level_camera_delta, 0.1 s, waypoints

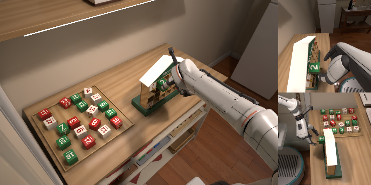R 192 616 674, -39 82 43, 88 19 43, 40, tips 20 24 176, 21 108 178, 9 63 95, -14 58 83, -31 57 75. Base. Camera 852, 4 71 71, 100 -6 0

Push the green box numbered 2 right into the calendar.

R503486505490530518521t501485500i500515500m500500508r500499504l502497505 B500500500
